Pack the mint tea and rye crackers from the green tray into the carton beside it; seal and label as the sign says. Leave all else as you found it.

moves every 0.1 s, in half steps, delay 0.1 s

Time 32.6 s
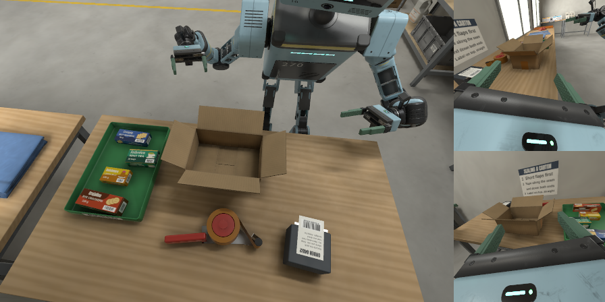C557 R462634430520507402402494480110e487685523 L605643374401506487490535593110e694684434

hold
R500496500 L500496500
R500484500e498486503 L500484500e510478500
R502470501e499470504 L500470500e516456501
R502458501e497460505 L502458501e514446500
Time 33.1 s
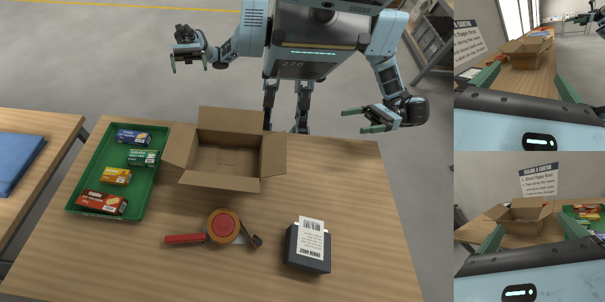C557 R462630430520507402402494480110e487681524 L605639374401506487490535593110e696679433

R500450500e489456505 L502450501e512446496
R500448500e488456504 L500448500500500500500e512446494
R500454500497500500500e493460503 L498452499e508450496
R500458500e497464500 L500458500e506454499
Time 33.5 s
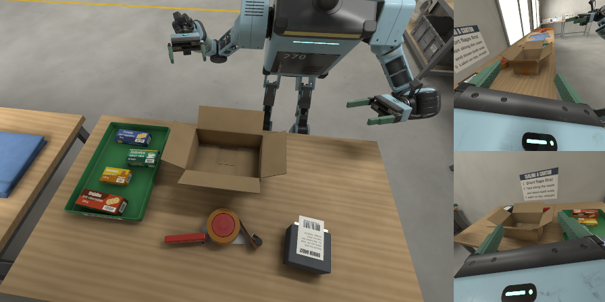C557 R462620430520507402402494480110e485674524 L605629374401506487490535593110e698670433

R499460502e496462499 L500460500e504456501
R500464500e497464500 L500464500e502458504
R500462500e497462500 L500460500e503456502
R500458500e496460499 L500458500497500500500e503452502
